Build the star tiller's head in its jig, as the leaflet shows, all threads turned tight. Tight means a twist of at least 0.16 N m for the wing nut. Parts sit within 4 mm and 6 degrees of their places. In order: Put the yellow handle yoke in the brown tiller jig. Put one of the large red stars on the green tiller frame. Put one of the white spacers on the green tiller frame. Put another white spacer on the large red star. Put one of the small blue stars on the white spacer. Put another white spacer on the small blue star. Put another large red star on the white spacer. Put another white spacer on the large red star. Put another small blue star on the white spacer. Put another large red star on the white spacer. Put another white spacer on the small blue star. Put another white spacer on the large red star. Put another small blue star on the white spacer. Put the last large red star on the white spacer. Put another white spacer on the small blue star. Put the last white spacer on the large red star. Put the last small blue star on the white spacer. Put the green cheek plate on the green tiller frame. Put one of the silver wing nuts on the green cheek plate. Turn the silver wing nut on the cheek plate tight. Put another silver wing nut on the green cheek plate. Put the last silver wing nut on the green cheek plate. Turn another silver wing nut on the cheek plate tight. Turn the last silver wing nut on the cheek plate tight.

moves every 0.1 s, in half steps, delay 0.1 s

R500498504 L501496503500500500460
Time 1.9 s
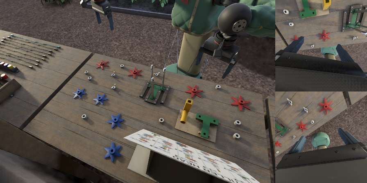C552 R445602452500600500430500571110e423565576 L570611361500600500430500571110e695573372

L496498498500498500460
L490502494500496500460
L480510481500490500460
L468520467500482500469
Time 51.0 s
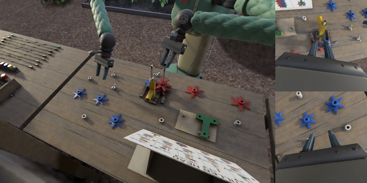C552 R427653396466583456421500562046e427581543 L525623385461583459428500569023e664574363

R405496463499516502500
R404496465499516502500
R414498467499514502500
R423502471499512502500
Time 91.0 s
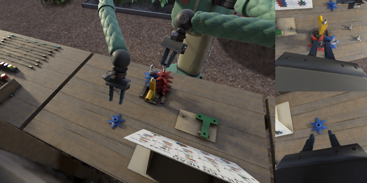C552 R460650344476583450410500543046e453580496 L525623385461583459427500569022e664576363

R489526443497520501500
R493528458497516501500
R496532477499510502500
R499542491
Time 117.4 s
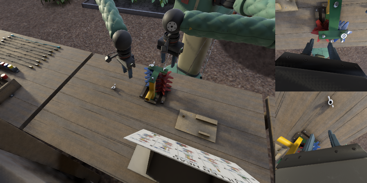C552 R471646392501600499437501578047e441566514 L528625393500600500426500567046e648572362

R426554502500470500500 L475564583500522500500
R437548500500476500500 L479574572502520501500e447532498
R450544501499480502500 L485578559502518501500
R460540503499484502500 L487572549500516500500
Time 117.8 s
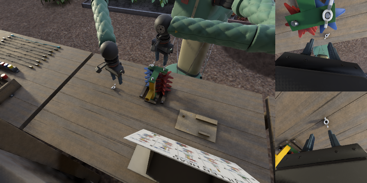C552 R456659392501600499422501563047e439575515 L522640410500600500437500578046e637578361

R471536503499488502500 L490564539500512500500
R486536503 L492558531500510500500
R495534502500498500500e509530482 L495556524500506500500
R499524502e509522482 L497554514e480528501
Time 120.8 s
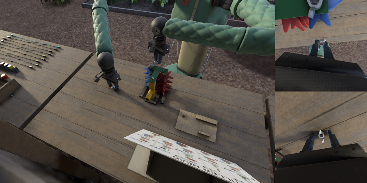C552 R451671391500600499418501557047e440581514 L520636410500600500423500564018e638575361

L515436426500474500500e532480500
L514446430498478499500e530480499
L510460444498482499500
L510470454500484500500
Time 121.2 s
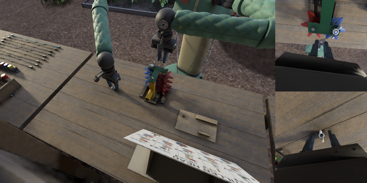C552 R451671391500600499418501557047e440581514 L524624394500600500412500548018e646571362

L508476464500488500500
L506486474498492499500
L503498486498494499500
L500504494
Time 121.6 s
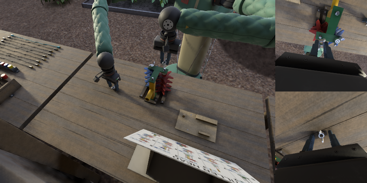C552 R451671391500600499418501557047e439581514 L525620386500600500409500541018e649570362

L500504500
hold
hold
hold
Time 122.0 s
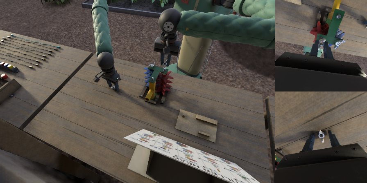C552 R451671391500600499418501557047e440581514 L526622386500600500408500540018e649571362

L502504505
L502514505
L502518505
L501518507
L501518507
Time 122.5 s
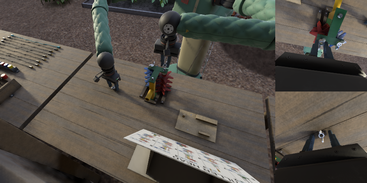C552 R451671391500600499418501557047e440581514 L526625386500600500408500540018e650573362

L500516504
L501512503
L501508503500508500500e492504499
L501504503500546500500e492506499
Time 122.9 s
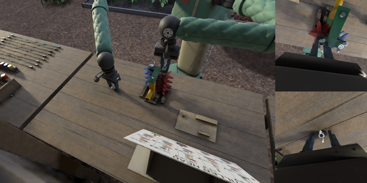C552 R451671391500600499418501557047e440581514 L526628386500600500409500541018e650574362

L502506501500586500500
L502504501500606500500e492512499
L500504500500602500500
L499504502500564500500
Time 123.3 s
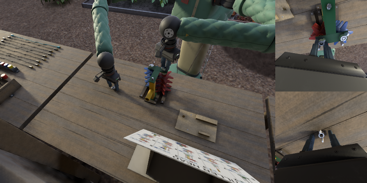C552 R451671392500600499418501557047e440581514 L526628386500600500450500587018e651574362

L499504502500524500500
hold
hold
R498500504500500500460 L498504504500500500529
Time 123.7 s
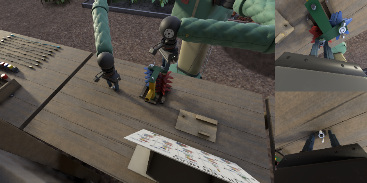C552 R451671392500600499418501557047e440581514 L527629386500600500467500595018e651575362

R498502504500500500460 L498502504
R499500502500500500460
R499498502500500500465 L501494503
L505478498
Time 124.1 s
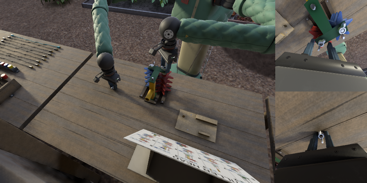C552 R450672391501600500418501557019e440581514 L526629386500600500467500595047e651575362

R502494505 L511468494
R503486503 L533476492500492500500
R501474503 L553490487500486500500
R506454500500504500500 L541498469500482500500e533506503
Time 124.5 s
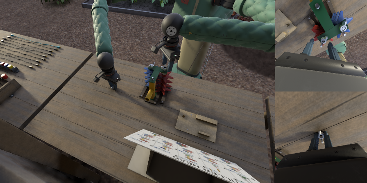C552 R451670392501600500418501557018e439580515 L531625384500600500464500593047e658575362

R511434500500508500500 L513498458498480499500e506500500
R513416499500512500500 L487496462498482499500
R518404499500516500500 L470498473500482500500
R523398496500518500500 L454498490500482500500
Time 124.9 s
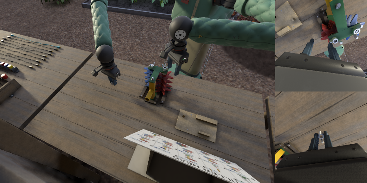C552 R453655391500600500422500562018e440571516 L533625376500600500452500587047e658574362

R526396495500520500500e518454483 L446496506498480499500
R526396495500520500500e519452484 L459496531498480499500
R523400496500518500500 L486496550499482502500
R522410498500516500500 L510496554499482502500
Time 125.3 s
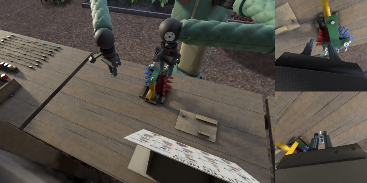C552 R458634389500600500432500573018e442559515 L524626378501600500439500579046e650573362

R520424499500514500500 L529496544500482500500e511500500
R515438500500510500500 L547496532500482500500e532498502
R511452500500508500500 L560498518500482500500
R506468500500506500500 L551500491502480501500
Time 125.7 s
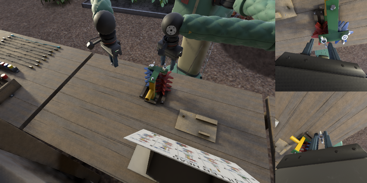C552 R462619389500600500439500579018e444552515 L532625386500600499429500570047e657573362

R504480502 L531498465503480499500
R501492503 L506498459501482498500
L485498463498482499500
L464498472498482499500
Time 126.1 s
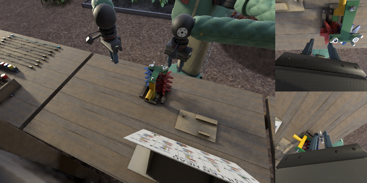C552 R463615389500600500441500580018e445551515 L536626379500600500420500559047e661574363

L451496482500482500500
R501496503498502499500 L454496512500482500500e446494495
R501496503 L466496540500480500500
R500496504500500500500 L487496553497480501500
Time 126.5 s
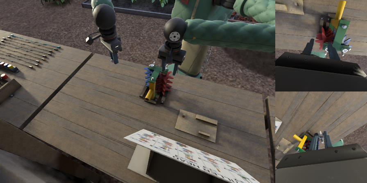C552 R463615388500600499441501581018e445551515 L528626378500600501412500548046e652572362

L510496554497482501500
L533496550500482500500
L549496544502482501500
L551498512502482501500
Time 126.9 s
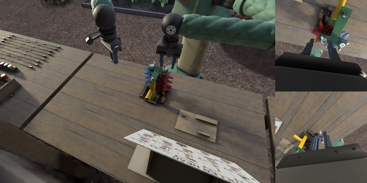C552 R463615388500600500441500581018e445551515 L531626389500600500406500534047e656573362

R501496503 L544498483500482500500
L524498467501482498500e521502502
L503498460501482498500
L478498459500482500500
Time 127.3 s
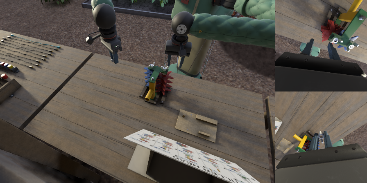C552 R463615388500600500441500581018e445551515 L538626385500600500402500521047e662573363

L461498463498480499500
L454496490498480499500
L454496522497482501500
L467496543499482502500e454496496
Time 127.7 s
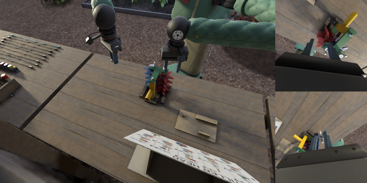C552 R463615388500600500441500581018e445551515 L531626380500600500400500507046e654573362

L487496553500482500500
L510496560500482500500
L529496562499482502500
L543496533499480502500
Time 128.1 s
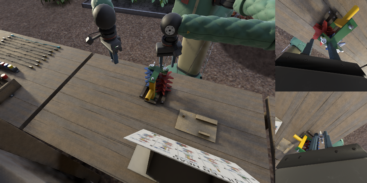C552 R463615388500600500441500581018e445551515 L529626390500600500400500493047e653572362

L549498503500480500500
L539498479501482498500
L520498467501482498500
L497498455500482500500e500498500
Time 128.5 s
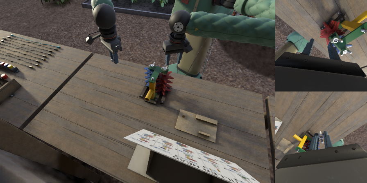C552 R463615388500600500441500581018e445551515 L538626390500600500402500479047e661573363

L481498451500482500500
L464496472500480500500
L452498502500482500500
L455498525498490499500
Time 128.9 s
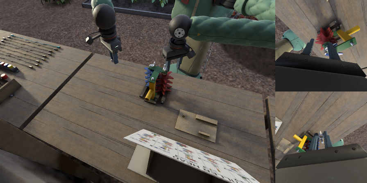C552 R463615388500600500441500581018e445551515 L533626382500600501406500465046e656572362

L470496542
L490496556
L503496557499500502500
L496498524
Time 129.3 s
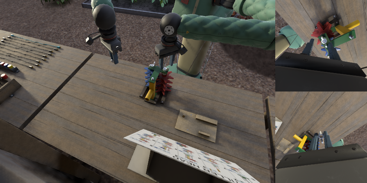C552 R463615388500600500441500581018e445551515 L528626391500600500407500462047e650571362

L483500482
L486504466e486506498
L497508471e496508498
L503508482e498508499
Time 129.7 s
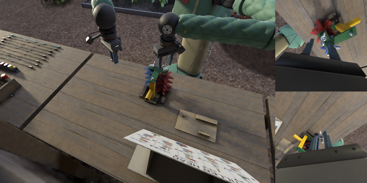C552 R463615388500600500441500581018e445551515 L525627388500600500407500462047e649572362

L502508494
L501502503
hold
hold
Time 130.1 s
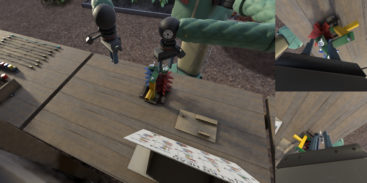C552 R463615388500600500441500581018e445551515 L526629386500600500407500462047e650572362

hold
L501498503500500500460
L500498504500500500460
L500498504500500500460
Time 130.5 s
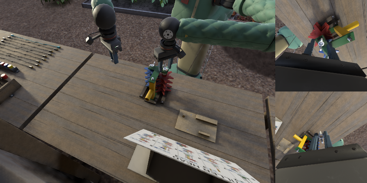C552 R463615388500600500441500581018e445551515 L526630386500600500407500462020e650572362

L498498504500506500480
L500498504500536500500
L500498504500570500500
L498498504500586500500e490508498
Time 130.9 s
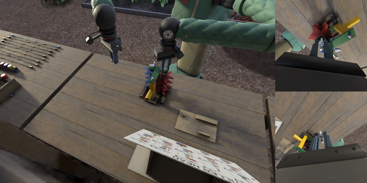C552 R463615388500600500441500581018e445551515 L526630386500600500401500488018e650573362

L498498504500588500500
L498498504500588500500
L498498504500588500500e490514498
L497498503500590500500
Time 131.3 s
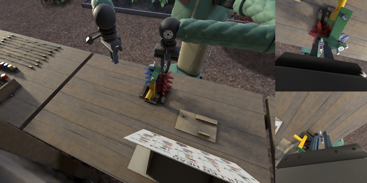C552 R463615388500600500441500581018e445551515 L526630386500600500414500551018e650574362

L497496503499586502500e492508499
L496498505499576502500
L498498506500562500500
L498496506500536500500
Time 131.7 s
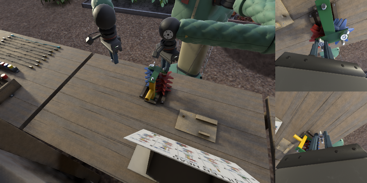C552 R463615388500600500441500581018e445551515 L526630385500600500455501589019e650575361

hold
hold
L498496506502500501528
L498494506
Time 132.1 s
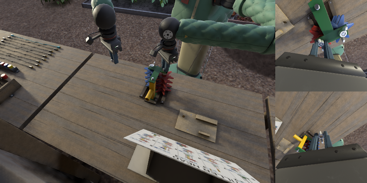C552 R463615388500600500441500581018e445551515 L526630385501600500459500591018e650575361

L498494506501502503500
L498494506
R511498500 L501488503
R525498493 L506478502
